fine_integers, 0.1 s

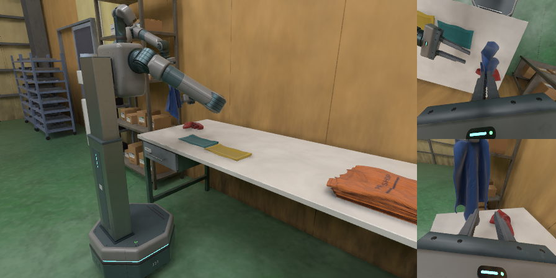R 529 22 1063, 28 88 -37, 95 -30 0, 45. L 499 145 1226, 19 -6 -98, -40 91 -14, 5. Base. Camera -644 -1474 1356, 66 69 -30, 72 -69 -1
52870,2233,106310,-17449,-12857,-11807,4504,49862,14482,122612,-6281,28971,-1518,530,0,0,0

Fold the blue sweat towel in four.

52869,2241,106310,-17448,-12856,-11808,4504,49859,14482,122625,-6329,28961,-1517,0,-1,2,-3
